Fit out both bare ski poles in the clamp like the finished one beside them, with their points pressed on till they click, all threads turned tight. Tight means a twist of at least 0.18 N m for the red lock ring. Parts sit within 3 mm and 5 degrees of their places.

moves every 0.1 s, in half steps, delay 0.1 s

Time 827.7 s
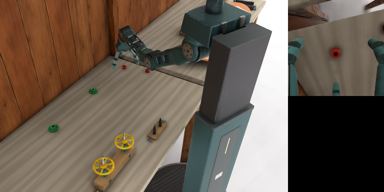C540 R474750640500600500531500405148t500416653i573542652m427542652e518703570

Rt500505499i494497500m506497500
Rt500511503i485491504m515491504
Rt500534507i475486506m525486506
Rt500536506i475486504m525486504
Rt500527502i475486501m525486501
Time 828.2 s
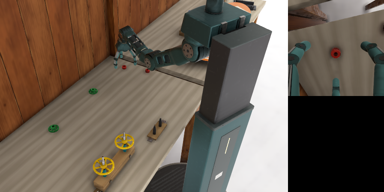C540 R474750640500600500531500405111t500437658i556532657m444532656e518703570

Rt500514499i479488499m521488499
Rt500509497i483490497m517490497
Rt500511496i487493496m513493496
Rt500512494
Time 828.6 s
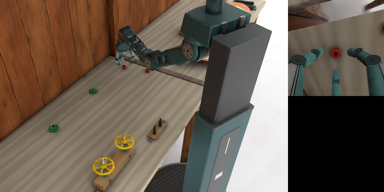C540 R474750640500600500531500405057t500460657i531518655m469518655e518704570

Rt500508496
hold
hold
R500516500t500503500i497498500m503498500
R497530501t500505500i495497500m505497500
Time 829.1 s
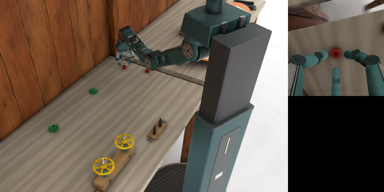C540 R474750640500600500531500405043t500470653i526515653m474515653e518704570

R497536501t500505500
R497532501t500505500i495497500m505497500
R500524500t500505500i495497500m505497500
R500514500t500505500i495497500m505497500
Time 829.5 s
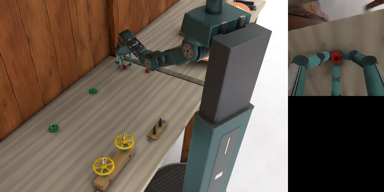C540 R474757640500600500531500405032t500476653i521512653m479512653e518704570

R500506500t500505500i495497500m505497500
Rt500501500i498499499m502499499
Rt500507497i490494495m510494495
Rt500513494i483490490m517490490
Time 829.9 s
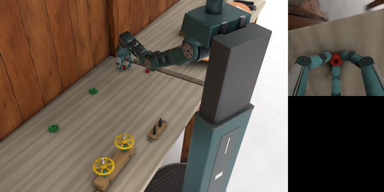C540 R474759640500600500531500405025t500479653i518510653m482510653e518704570

Rt500517491i479488487m521488487
Rt500516492
hold
hold
